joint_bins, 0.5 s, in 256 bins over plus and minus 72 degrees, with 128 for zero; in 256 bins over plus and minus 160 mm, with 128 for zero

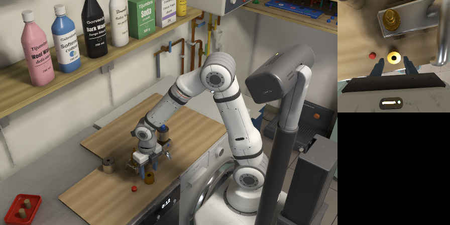R joints -23 16 129 0 35 31, 417 153 69, 0 -1 -100, -13 -99 1, 55. Torso joints 480. Base. Camera -306 886 1147, 51 -61 -61, -77 -64 0

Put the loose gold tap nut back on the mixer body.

128 133 129 128 122 128 127 128 128 128 128
